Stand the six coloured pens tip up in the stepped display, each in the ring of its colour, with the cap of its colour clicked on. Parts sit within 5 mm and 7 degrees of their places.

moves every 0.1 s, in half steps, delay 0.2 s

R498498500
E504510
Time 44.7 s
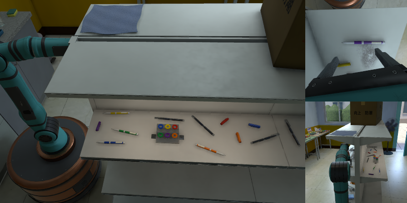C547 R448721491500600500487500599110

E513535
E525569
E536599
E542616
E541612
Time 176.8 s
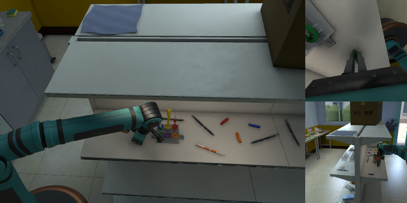C547 R474726397472595511464500407010

R525470466518542460500
R538472457513548441500
R546476454499542424500
R550476456483530414500
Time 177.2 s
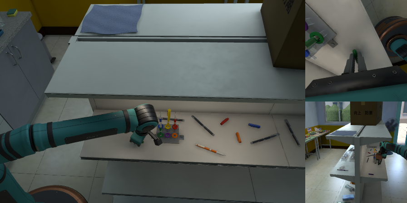C547 R478722393491597522449514415010

R552472463467514411500
R550462470456500413500
R546448483448486417500
R542434492443478422500
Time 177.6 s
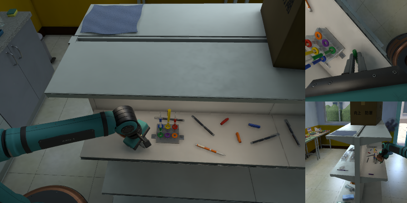C547 R486718387537593508448527419010

R541420504440474426500
R538408515438472430500
R537394528438472432500
R536386538442474435500
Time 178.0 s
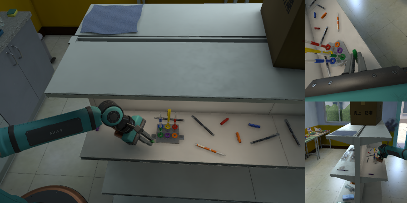C547 R493707386570570489468517407010

R533384553456478440500
R531392563471480447500
R525416562488486462500
R519444554500490476500
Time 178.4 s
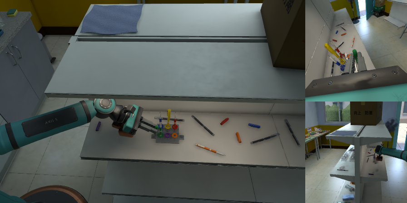C547 R499690393590540484483499401010

R511470533504494487500
hold
R499492504
hold
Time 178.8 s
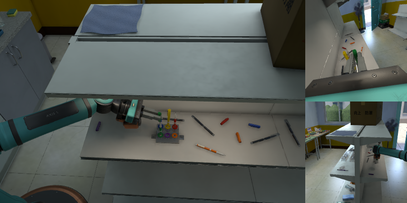C547 R501684399595530488487500401010

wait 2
R500504502
R502512502
R502522502
R502528500
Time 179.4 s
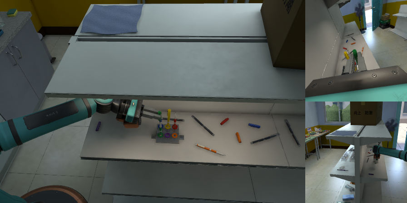C547 R501684400595530488488501401010

R500538500
R500544500
R498546500
R498544498
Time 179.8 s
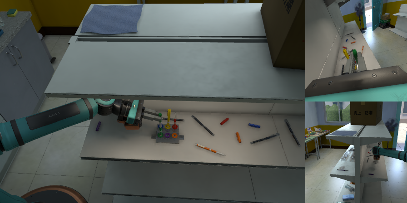C547 R502689400595530488488501401010

R498536498
R500528498500500502500
R502524498
R502518500500500504500
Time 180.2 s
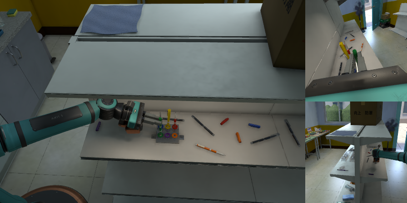C547 R502696400595530488488501401010

R502516500
hold
R502510500500500504500
R500504500500500502500
R498496500
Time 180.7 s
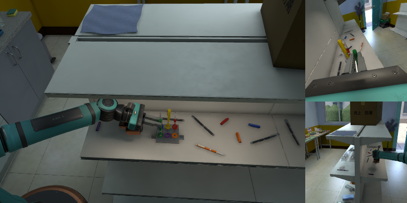C547 R502697400595530488488500401010

R498490500
R498488500502500500500
hold
R496492499
hold
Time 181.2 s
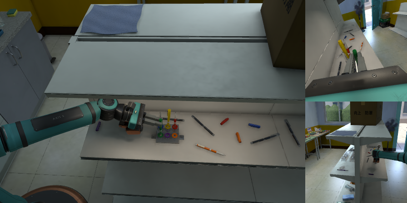C547 R502696400595530488487500401010

hold
R498502498
R498506498500500500511
hold
R498502498
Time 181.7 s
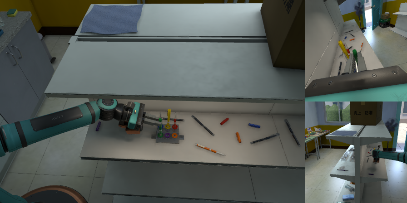C547 R502696400595530488487501401012

hold
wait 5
R498498496
hold
hold
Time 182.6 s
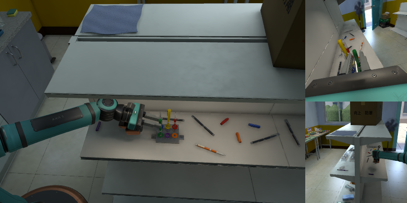C547 R502697400595530488487501401021

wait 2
R486494502
R470492504502502500503
R442492505514504500500
R416496509529510502500
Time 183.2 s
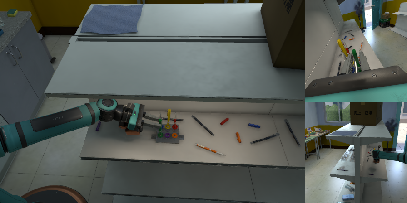C547 R501697400595530488487501401022

R394502508553516505500
R380510511572524508500
R376518511585530510500
R378524511589534514500
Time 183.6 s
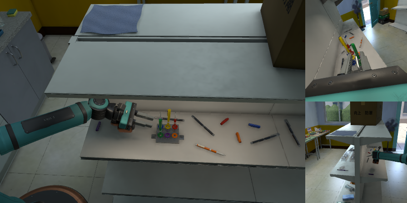C547 R488696401594533488482517403024

R380526509589536516500
R383526510590536516500
R384528509589538518500
R384528510589540519500
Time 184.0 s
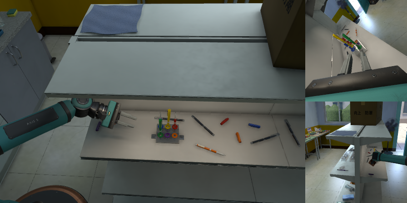C547 R469700403589544490463557427024

R384528508587544523500
R383530510585546525500
R382530509583548528500
R380530509583548530500
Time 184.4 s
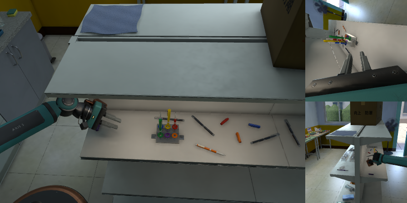C547 R451704405582557495445578470024

R379530509580550532500
R374530510577552535500
R373530510574556539500
R371530510572558541500
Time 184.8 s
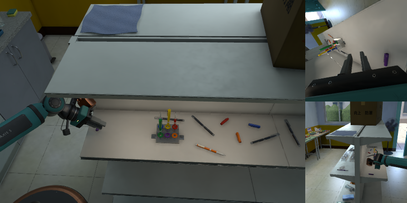C547 R433709406572569503432570521024

R370530509568560544500
R367532510564560548500
R363532509559562552500
R363530509554562553500
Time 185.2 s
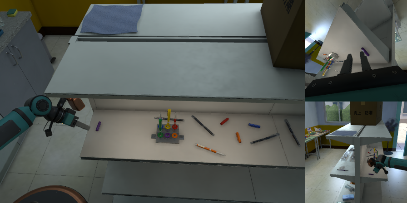C547 R413714408558580512434538565024

R371528508546560552500
R383524506537554549500
R409520504526542540500
R435512503519530531500
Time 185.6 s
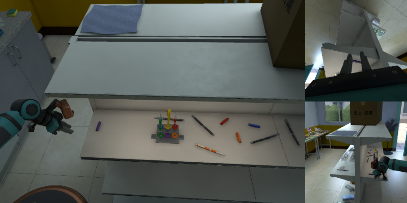C547 R392719409541589520455500589024

R463506503
R482502502
hold
hold
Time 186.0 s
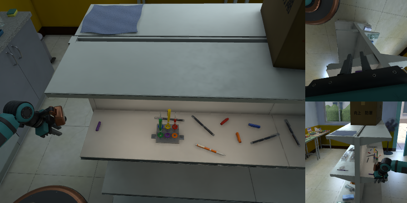C547 R382721409530592524471485595024

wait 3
R499500502
hold
hold
B500502499
B500507496
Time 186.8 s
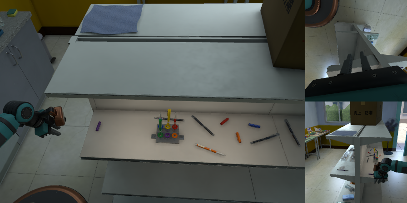C547 R381722410529593524472484595024

B500515491
B501523486
B501532482
B502540478
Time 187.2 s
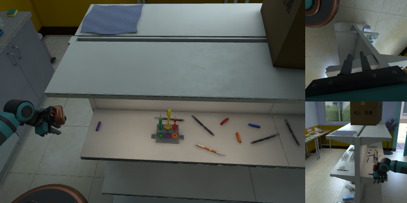C547 R381722413530592524474484595024

B502547473
B503553469
B503558466
B503564463
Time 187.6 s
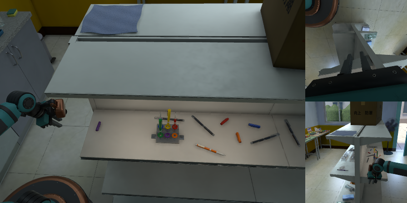C547 R379722425531593522481484597024

B503568460
B504572458
B505575456
B505577455
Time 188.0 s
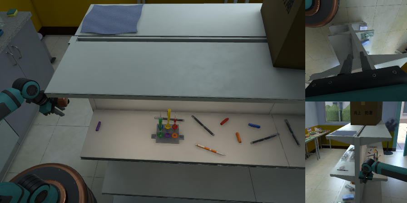C547 R379722444533592518491484598024

B505577455
B504577455
B504576456
B504574457
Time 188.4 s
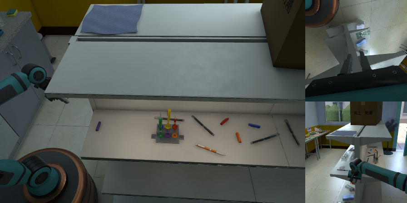C547 R381722465535593514504484599024

B504571459
B504568460
B504563463
B503558466
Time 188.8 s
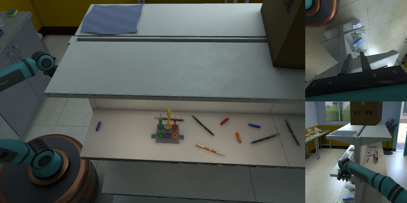C547 R385722485537593509515484598024

B502551470
B502545474
B502538478
B501530483
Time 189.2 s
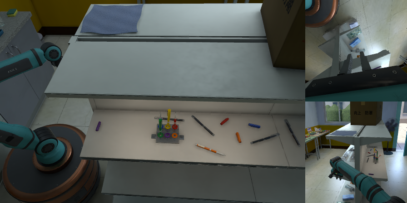C547 R389722499537593506524484596024

B500522487
B500513492
hold
hold
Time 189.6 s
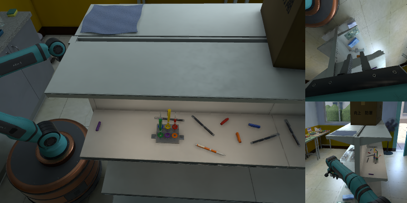C547 R392722505538593504528484595024

hold
hold
hold
R507498502502506501500
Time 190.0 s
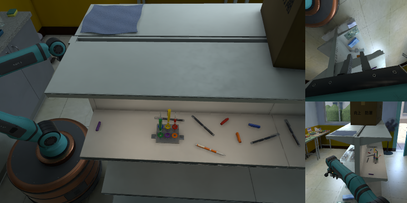C547 R392722505538593505528484595024

R516498504506514505500
R535498506511530507500
R554498510516544512500
R575498513523560517500
R590498515529570520500
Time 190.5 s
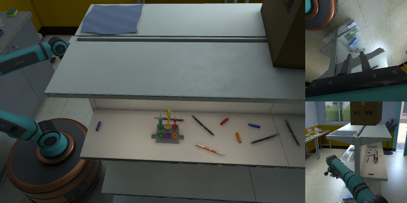C547 R396721505535593504540481590024

R599498514531578524500
R604498512532580524500
R604498508533582527500
R605498503532582527500
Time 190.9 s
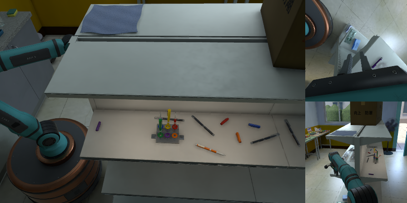C547 R411721508526596508574475563024

R604500495528580530500
R602502483524576534500
R591502470517566536500
R578498462515556534500
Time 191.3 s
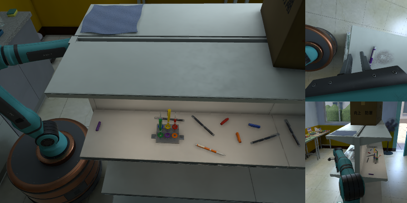C547 R428721507515598515596482521024

R557492462511540525500
R539490468507528518500
R522490480
R509494489500508504500
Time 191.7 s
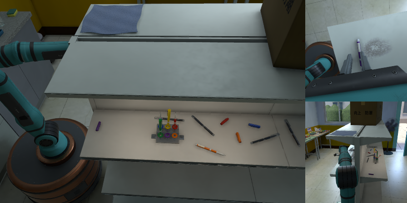C547 R439721502503598520600498494024

hold
hold
hold
hold
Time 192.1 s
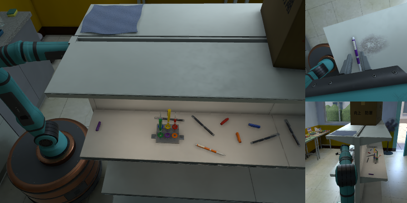C547 R440721500502598520600500491024

hold
R496496498
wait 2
R498506498
R498516498
R498530498
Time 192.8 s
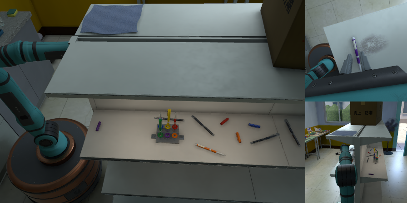C547 R440721500502598520600500491024

R496536498
R498534498
R498524498
R498514498
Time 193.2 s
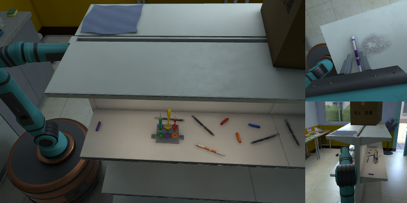C547 R440726500502598520600500491024

hold
hold
R498498500500500500484
hold
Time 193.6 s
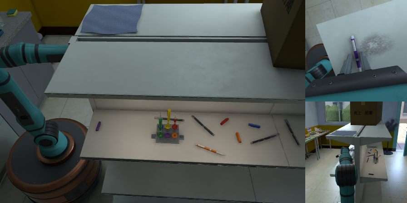C547 R440728500502598520600500491024

hold
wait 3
R498484498500500500497
R494472501
R475466514501498494500
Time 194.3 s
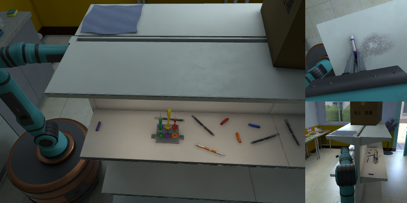C547 R440728500502598520600500491008

R448470529501496486500
R410472544506494479500
R380470548512496475500
R358466537524500478500
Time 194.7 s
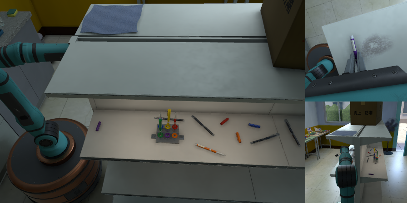C547 R436724503505598520600496492008

R349462520533504482500
R357462492539506485500
R371462465539504485500
R398464440530496481500
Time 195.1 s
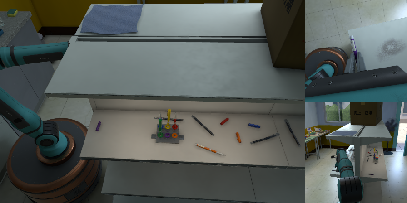C547 R415719508517593532599486491008

R422468422521490473500
R443470414510484469500
R460474408500482466500
R471476406492482463500
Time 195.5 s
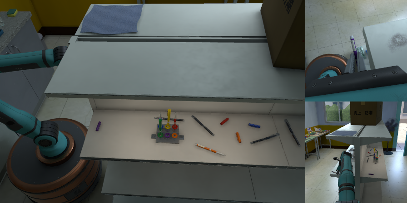C547 R398713499526584547597476490008

R479480403487482461500
R484480403480480459500
R489480402475480458500
R492480402471478459500
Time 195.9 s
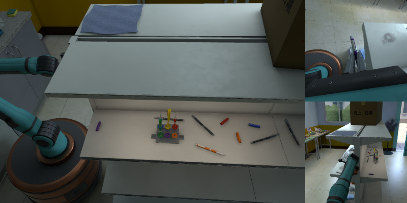C547 R393710484538579548590457500008

R497482402469476458500
R501482399465474455500
R508480398461470452500
R517478395454464448500
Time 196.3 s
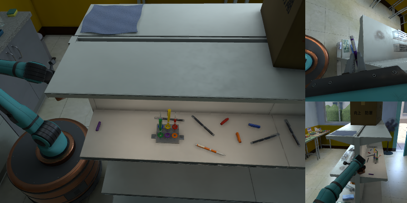C547 R392706469550575543577439518008

R524476395449458443500
R531474398446454441500
R535472403447452438500
R538470407445452436500
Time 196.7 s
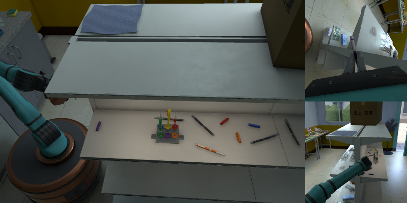C547 R394703453563568537551428547008

R539472413448456438500
R536474422451462440500
R529478435459470449500
R520482452469480460500
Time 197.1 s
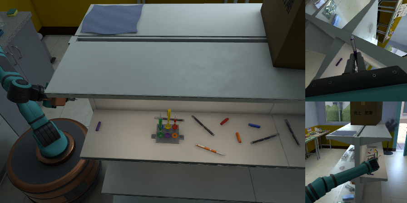C547 R400698439575555537511435575008

R513488470480488476500
R505492484
hold
R499498496498500498500
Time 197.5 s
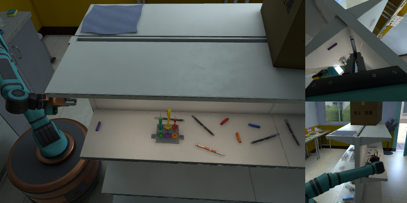C547 R403696432581545537489449585008

hold
hold
hold
hold
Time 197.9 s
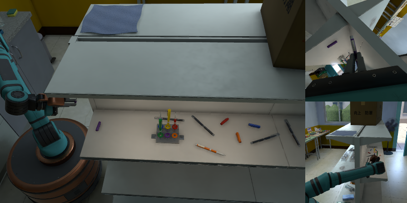C547 R403696431582544537488450586008

B500497502
B500491506
B500484510
B499478514
B499472519
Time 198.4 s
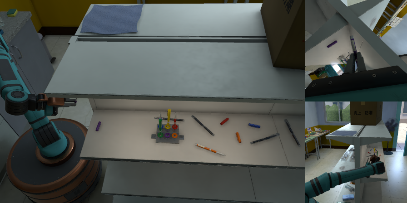C547 R404696431581544537487451586008

B499465523
B500459527
B500453530
B500448534
